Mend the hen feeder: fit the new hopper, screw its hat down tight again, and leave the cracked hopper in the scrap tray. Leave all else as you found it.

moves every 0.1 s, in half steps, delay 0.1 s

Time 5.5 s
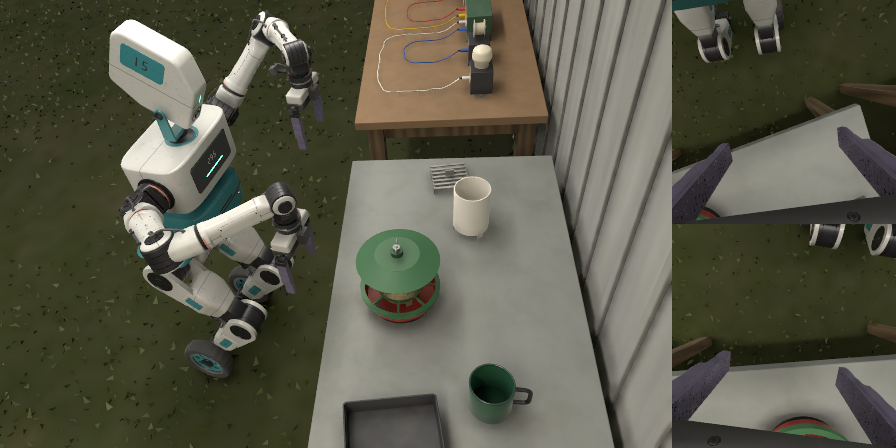C546 R438788486500600500534500594128e367732464 L447754591500600500534500594128e419701660

hold
R500496500 L500496500
R500486500e500486500 L500486500e500486500
R500474500e500472500 L500474500e500472500
R500462500e500462500 L500464500e500462500
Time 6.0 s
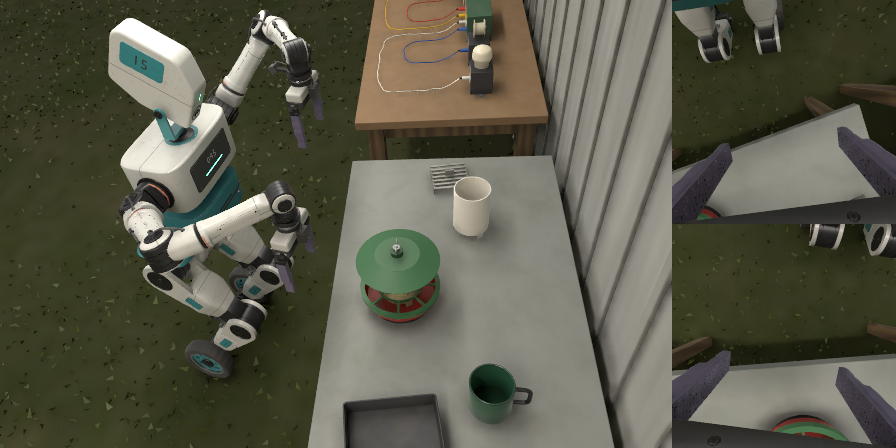C546 R438784486500600500534500594128e367729464 L447751591500600500534500594128e419698660

R500454500e500458502 L500454500e500458498
R500448500e500454502 L500446500e500456498
R500454502e500456502 L500452500e500458500
R500458502e500460500 L500460500e500460500
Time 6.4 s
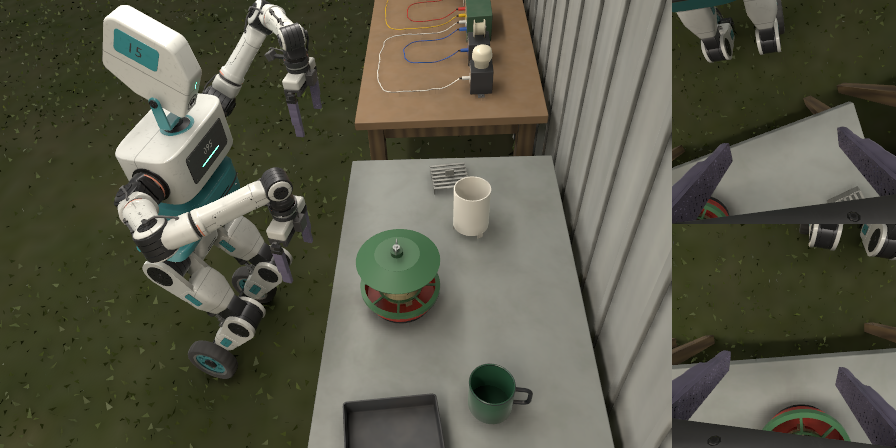C546 R438774486500600500534500594128e367719464 L447740591500600500534500594128e419688660

R500460500e500462500 L500464500e500460500
R500460498e500460500 L500460500e500460500
R500460498e500460500 L500460500e500460500
R500460500e500460500 L500460500e500460500
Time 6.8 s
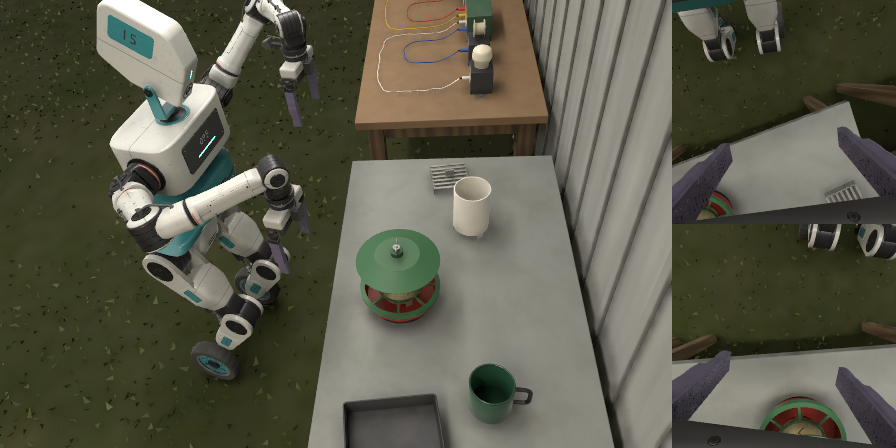C546 R438765486500600500534500594128e367710464 L447731591500600500534500594128e419679660

R500462500e500460500 L500462500e500460500
R500464500e500460500 L500462500e500460500
R500462500e500462500 L500462500e500460500
R500460500e500462500 L500462500e500460500
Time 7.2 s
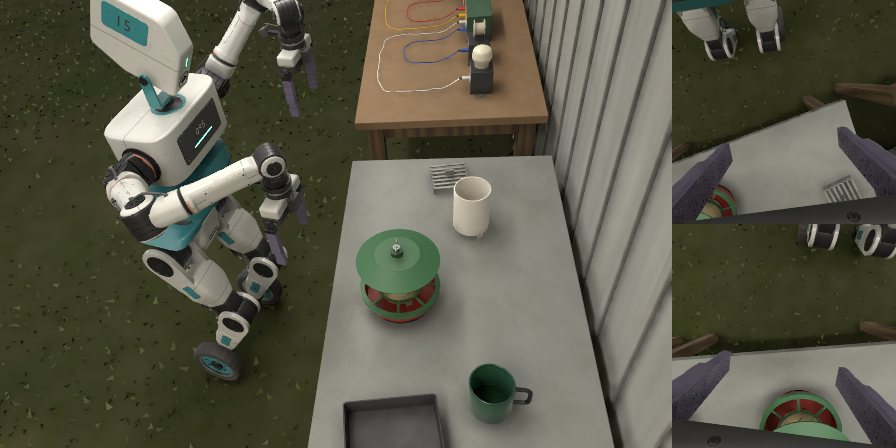C546 R438756486500600500534500594128e367701464 L447723591500600500534500594128e419671660

R500460500e500460500 L500460500e500460500
R500466500e500462498 L500464500e502462502
R500476500e500468498 L500476500e502466504
R500490500e500482498 L500490500e500480502
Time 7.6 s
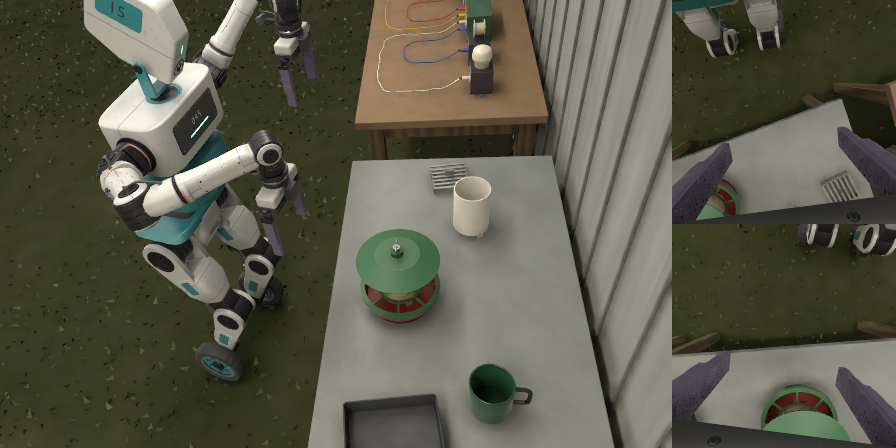C546 R438749486500600500534500594128e367693464 L447715591500600500534500594128e419662660

hold
hold
hold
hold
hold
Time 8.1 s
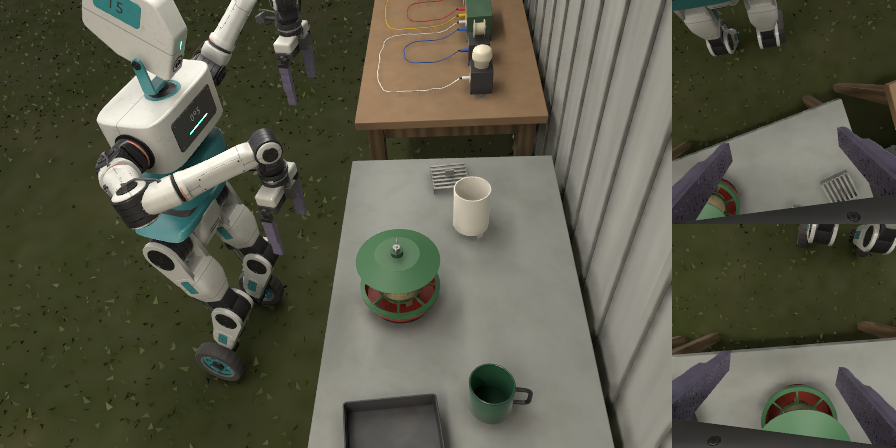C546 R438749486500600500534500594128e367693464 L447715591500600500534500594128e419662660

B502500495
B506500483
B511500469
R500500496 L501500496 B516499456
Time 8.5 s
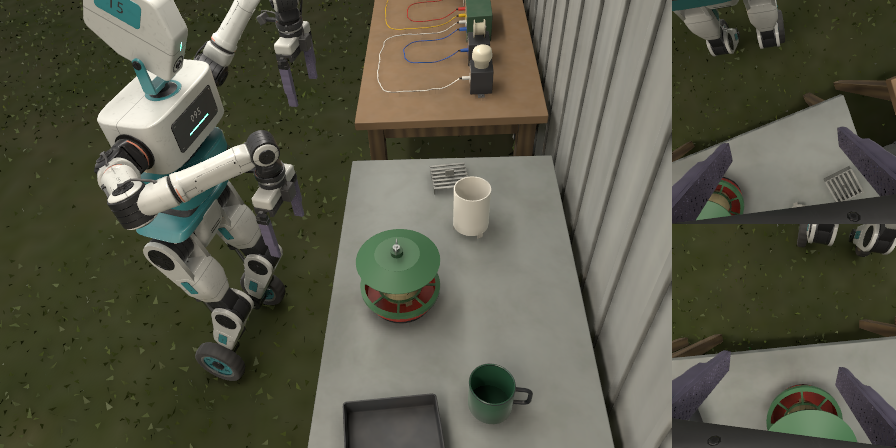C546 R434749479500600500540500591128e363693461 L450715583500600500540500592128e425662655

B520499446
L500500496 B523499437
B525499431
R498500498 B526498428
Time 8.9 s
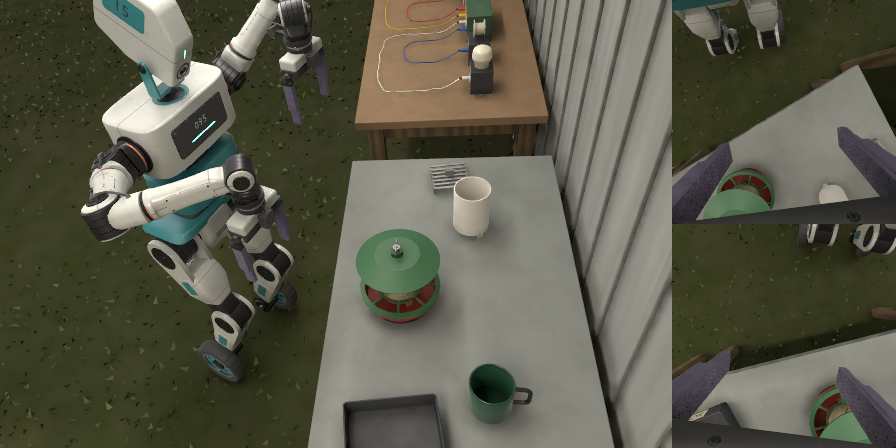C546 R422748460500600500555500583128e348693454 L456715560500600500555500584128e445661633

L500500498 B526498427
B526498429
R500500500 B524498434
B521499442
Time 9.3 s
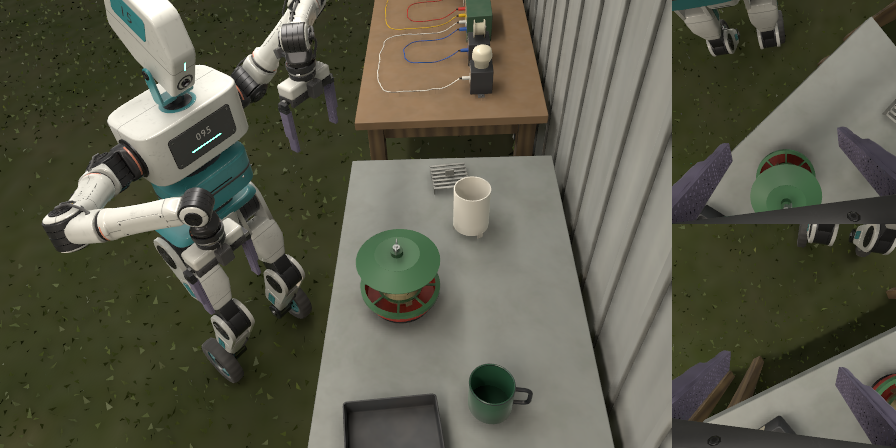C546 R403749439500600500572500569128e329693450 L457715530500600500572500570128e462661603

R500500502 B517499451
B513500463
R502498502 L500500504 B509500476
hold
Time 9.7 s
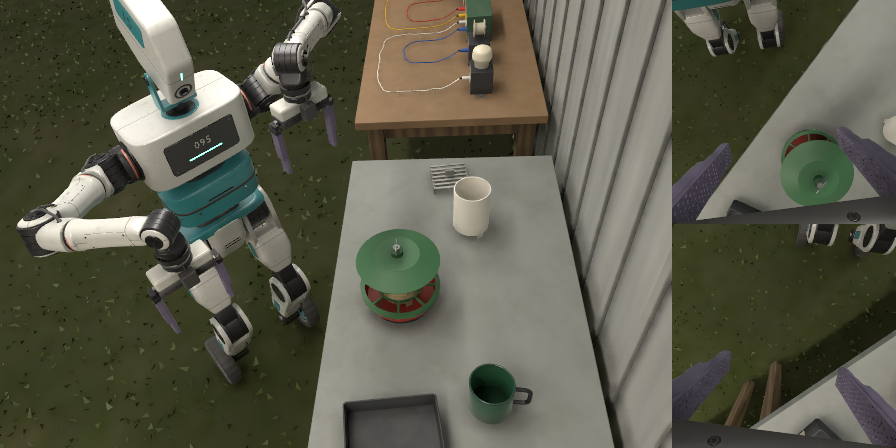C546 R390749430500600500580500560128e319693450 L455715513500600500580500561128e469661586

R502498502 L502498504 B506500506
B514500521
R504502500 B526501535
L506504497 B537502548
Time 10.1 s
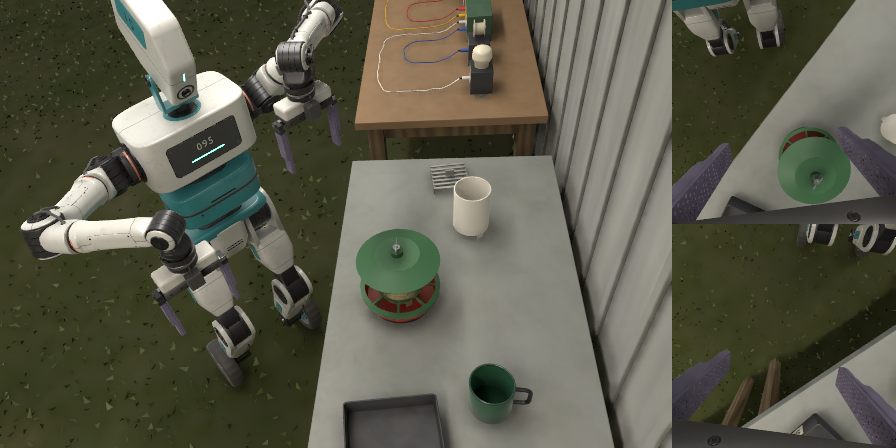C546 R402748428500600500576500565128e329693443 L462715515500600500576500565128e472661588

R506502499 B546502559
B551503567
B553503571
B553503570
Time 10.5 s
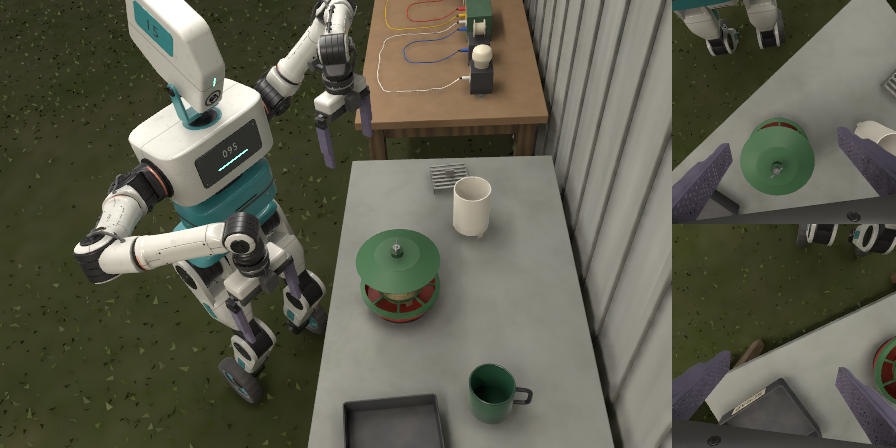C546 R444748423500600500562500578128e370693423 L486715520500600500562500579128e481662594

L500500502 B551503567
R500500500 B545503560
B537502550
B528501538
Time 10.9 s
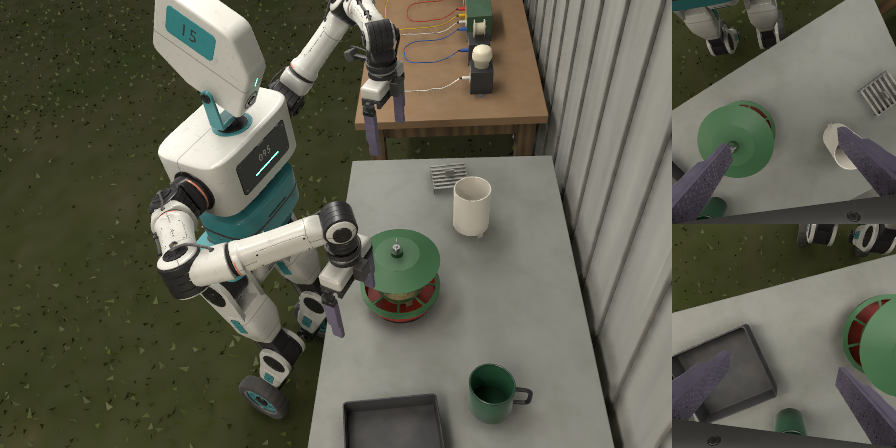C546 R484749426499600500546500589128e411693413 L507715529500600500546500589128e488662601

B517501524
R496498499 L498498498
R494498499 L498498498
L496498499
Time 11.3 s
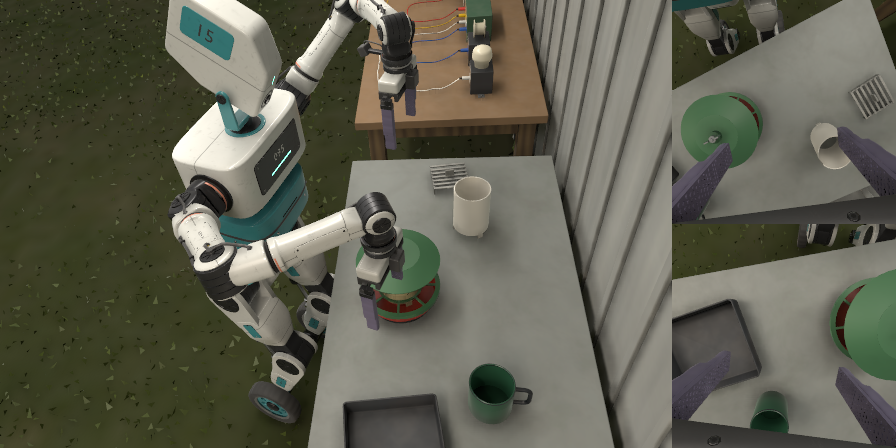C546 R492749428500600500543500590128e420693412 L511715532500600500542500591128e490662602

hold
hold
hold
hold
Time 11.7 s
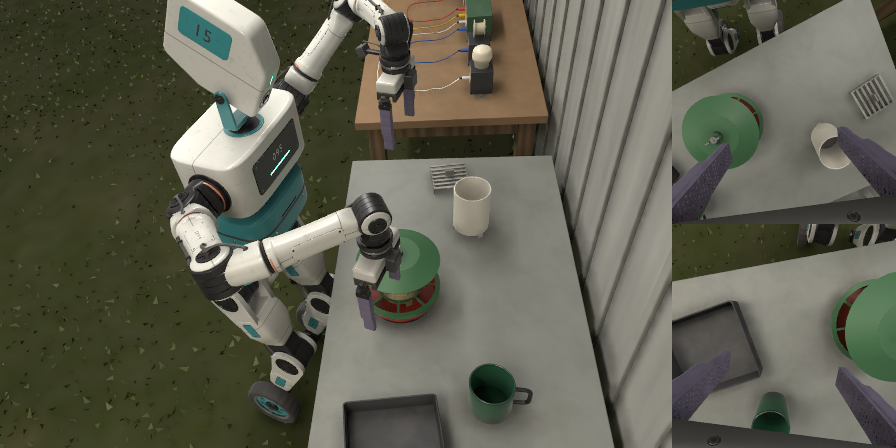C546 R492749428500600500543500590128e419693411 L511715532500600500542500591128e489662602

hold
hold
R505504526500498500460 L512520513
R509510555500496500460 L524542527
R516516583500496500460 L534562544
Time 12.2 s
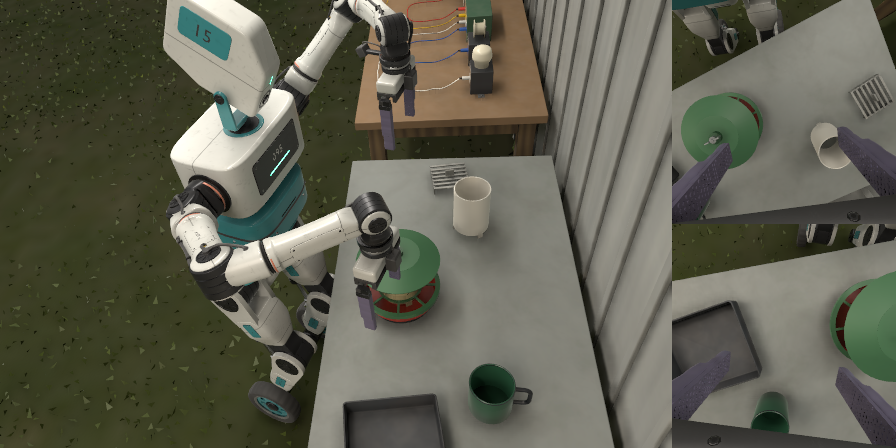C546 R492749431500600500542500591126e421693413 L512718533500600500543500591128e491664605

R518520598500494500460 L541574553e516536548
R519520604500494500462 L545580555e514540547
R517520607500494500500 L545580553e514542545
R520520608502494500500 L543580553
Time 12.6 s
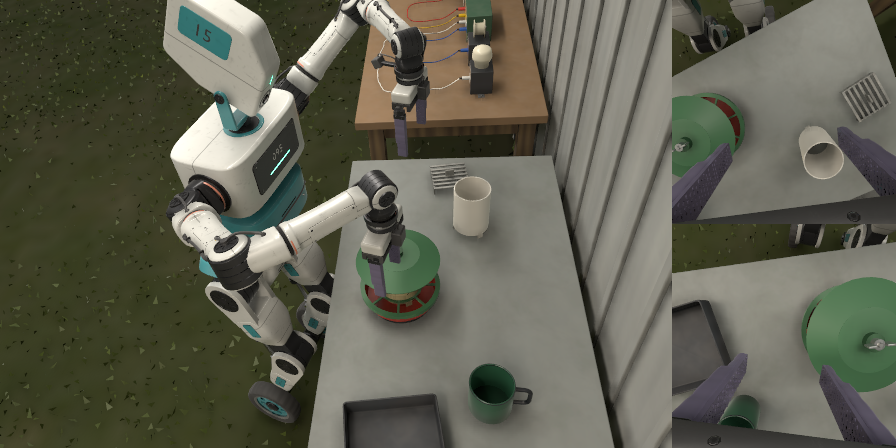C546 R496753453500600499538501592085e431692419 L521734544500600500542500591128e494673615

R519520606502492500500 L540576549e517556540
R519520604500492500500e551496554 L529562535e516550528
R518520596500494500500e547496555 L516546518
R513524569 L507524507
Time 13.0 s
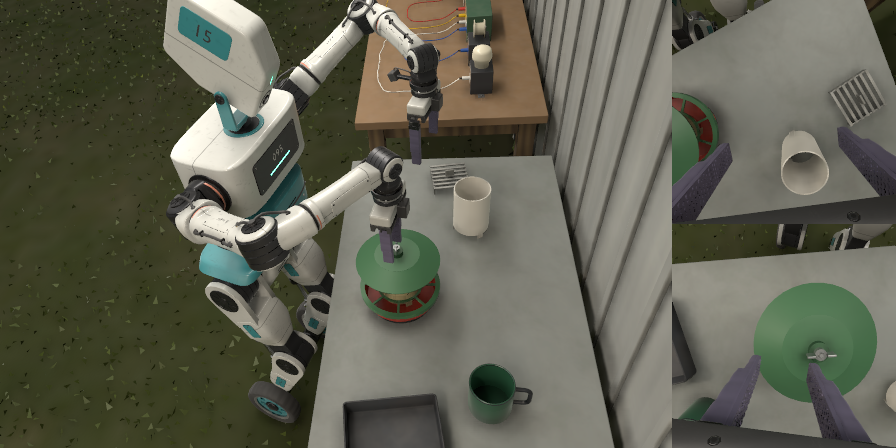C546 R500758476500600499533501594056e443692431 L529750553499600500542500591128e497683622

R505528540502498500500
R502518516
R500506504
hold
